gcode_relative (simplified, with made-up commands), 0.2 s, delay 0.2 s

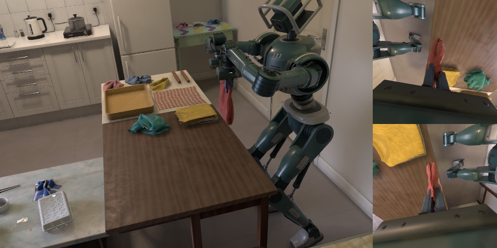R 353 -63 1040, -2 17 -98, -100 -2 2, 6. L 357 60 1041, 0 -18 -98, 100 0 0, 7. Base. Camera 752 1452 1656, -11 -87 -48, -98 17 -9

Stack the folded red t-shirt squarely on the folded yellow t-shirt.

T1 G91 G1 X0.0 Y0.0 Z0.0 A0.0 B0.0 C0.0 S0.0
T2 G91 G1 X0.0 Y0.0 Z0.0 A0.0 B0.0 C0.0 S6.0
M100 (base) 22.1 -30.6 -0.6
